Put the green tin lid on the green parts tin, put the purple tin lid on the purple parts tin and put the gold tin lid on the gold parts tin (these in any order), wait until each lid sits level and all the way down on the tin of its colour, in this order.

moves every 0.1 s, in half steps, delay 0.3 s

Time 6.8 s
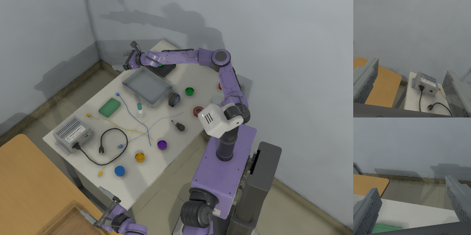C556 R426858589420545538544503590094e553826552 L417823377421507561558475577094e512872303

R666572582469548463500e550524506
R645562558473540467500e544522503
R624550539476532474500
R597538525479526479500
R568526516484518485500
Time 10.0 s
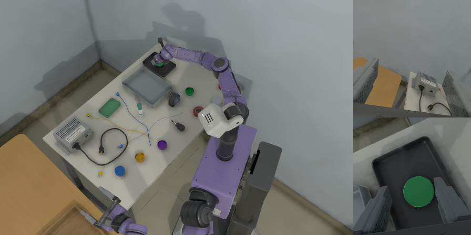C556 R469907630467582547582500557063e550842553 L417823377421507561558475577094e512872304

hold
hold
R500500500500502500460
R500500500500502500460
R500500500500500500460
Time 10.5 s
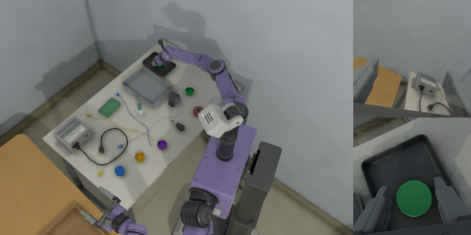C556 R469911631467582547582500557063e548843553 L417823377421507561558475577094e512872304

R500500500500500500490
R500500500500500500490
R500500500500500500490
hold
hold
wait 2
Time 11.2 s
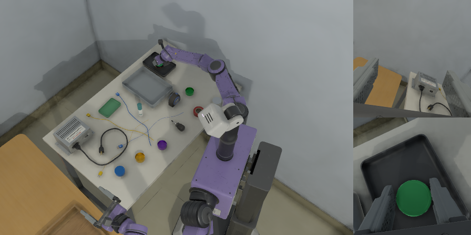C556 R469911631467582548583500556051e548843553 L417823377421507561558475577094e512872304

R500480500
R502460498
R512436488
R526426474500502500500
R550434449
R572452428
R589476410500502500500
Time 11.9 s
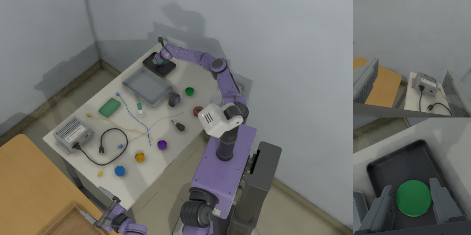C556 R470903630468582548583500556051e553840554 L417823377421507561558475577094e512872304

R596490403500502500500
R596498399
R596500399498504500500
R596500399
R598500400e614528453
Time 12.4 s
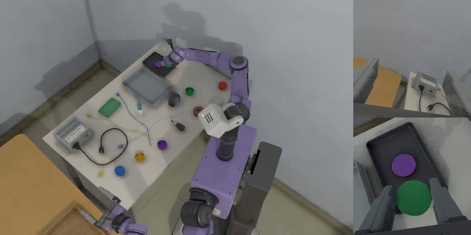C556 R486897615468581549583500555051e579839553 L417823377421507561558475577094e512872304

R598500400e612526442
R598500400500502498500
R598500402
R596502401
R591506407498504498500
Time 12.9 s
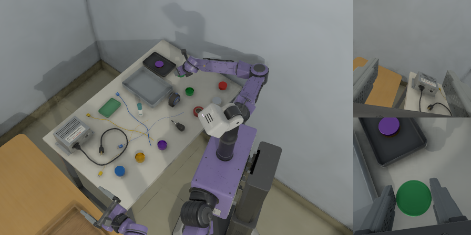C556 R505897595469581549584500554051e602845543 L417823377421507561558475577094e512872304

R584510414
R572514428
R558520440
R543522456
R531522468
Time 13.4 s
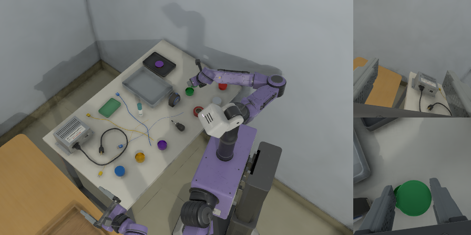C556 R522898578470581550585499552051e619848528 L417823377421507561558475577094e512872304

R519514483
R509508491
hold
hold
hold
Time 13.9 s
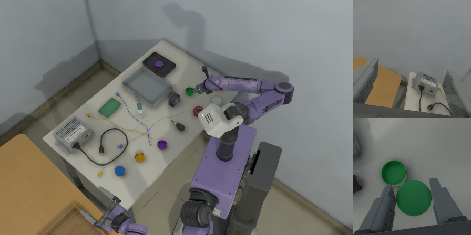C556 R528901571470582549585499552051e625848521 L417823377421507561558475577094e512872304

R487502506
R474504514
R452508525
R438510533
R434514534
R439518531
